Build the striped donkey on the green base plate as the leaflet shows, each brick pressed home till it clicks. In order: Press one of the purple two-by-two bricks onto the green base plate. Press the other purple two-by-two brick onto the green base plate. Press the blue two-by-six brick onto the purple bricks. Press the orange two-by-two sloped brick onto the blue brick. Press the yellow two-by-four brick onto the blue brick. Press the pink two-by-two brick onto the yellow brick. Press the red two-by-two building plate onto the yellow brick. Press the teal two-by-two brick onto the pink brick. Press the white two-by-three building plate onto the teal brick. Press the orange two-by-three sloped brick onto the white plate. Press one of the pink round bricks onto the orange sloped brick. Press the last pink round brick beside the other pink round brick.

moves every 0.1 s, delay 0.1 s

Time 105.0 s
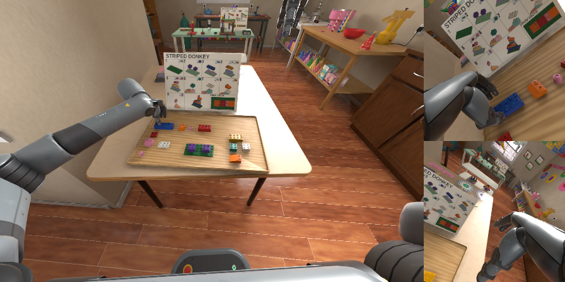C547 R552517380500600500526500596096t517487622i529606623m506607625r482607621e590511292 L436607387500600500494500400039t517481623i526426625m506426624r487460566e391566283

L501507500
L502513500500500499500
L502517499
L501516499
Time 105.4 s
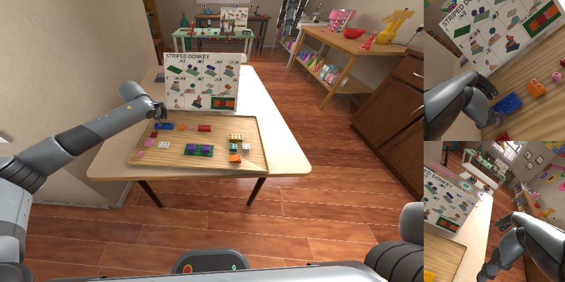C547 R552517380500600500527500596096t517487622i529606623m506607625r482607621e590511292 L436611387500600500494500400039t517481623i526426625m506426624r487460566e391568283

L501513500
L500509500
L500505500
hold
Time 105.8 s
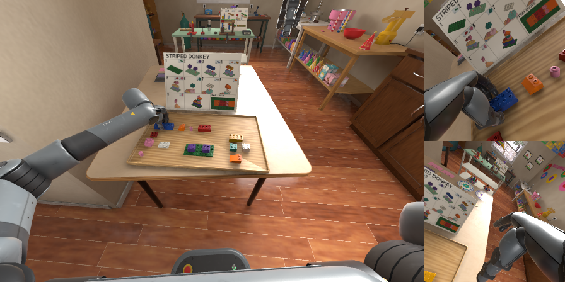C547 R552517380500600500526500596096t517487622i529606623m506607625r482607621e590511292 L437616387500600500494500400039t517481623i526426625m506426624r487460566e391570282

hold
hold
Lt500496500i500505500m500505500
hold
Lt500496500m500505500
